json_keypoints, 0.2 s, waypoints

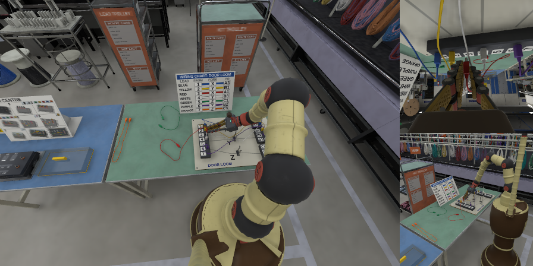R 552 -11 101, 23 82 -53, -96 27 1, 12. Base. Head -13 57. Camera 47 173 896, 52 -12 -84, -22 -98 0
{"arm": {"points": [524.3, -109.6, 164.4, 566.9, -15.7, 101.0, 536.6, -7.1, 101.2]}, "base": [0.0, 0.0, 0.000], "head": [-0.219, 0.999]}

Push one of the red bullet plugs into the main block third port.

{"arm": {"points": [524.0, -109.5, 159.3, 561.5, -14.5, 95.5, 541.8, -8.9, 95.6]}}
